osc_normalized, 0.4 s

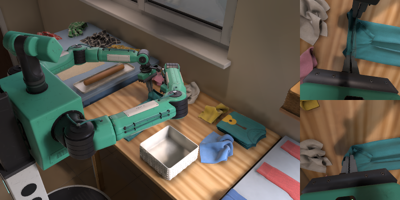R 725 -55 84, 2 9 -100, -100 -8 -3, 2. L 712 81 87, 5 -23 -97, -100 -7 -3, 3. Base. Camera -235 -946 1114, 53 58 -62, 74 -68 0

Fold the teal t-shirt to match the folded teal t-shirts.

[-0.007, 0.001, 0.001, -0.001, -0.008, -0.001, 1.00, -0.003, -0.004, 0.001, 0.000, 0.000, 0.000, 1.00, 0.000, 0.000, 0.000]
